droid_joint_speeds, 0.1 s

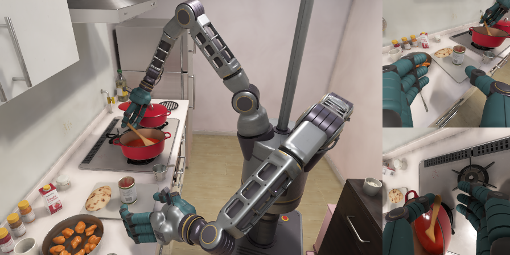R joints 87 13 -18 113 72 42 11, 72 -889 1016, 45 -35 -82, -89 -22 -40, 60, tips 0 -45 232, 37 43 235, 0 43 234, -37 43 235. L joints -19 75 3 61 55 67 -31, 659 -452 1047, -38 -86 -33, -92 40 0, 105, tips 0 68 232, 37 -65 234, 0 -65 234, -37 -65 235. Torso joints 118. Camera 1234 -70 1763, -82 -29 -49, -33 94 0

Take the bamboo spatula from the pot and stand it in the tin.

[0.00, -0.01, -0.03, 0.01, -0.06, 0.00, 0.08, 0.70, 0.000, 0.000, 0.000, 0.000, 0.000, 0.000, 0.000, 0.000, 0.000, 0.000, 0.000, 0.000, 0.00, 0.00, 0.00, -0.01, 0.00, 0.00, 0.00, 0.48, 0.000, 0.000, 0.000, 0.000, 0.000, 0.000, 0.000, 0.000, 0.000, 0.000, 0.000, 0.000, 0.000]
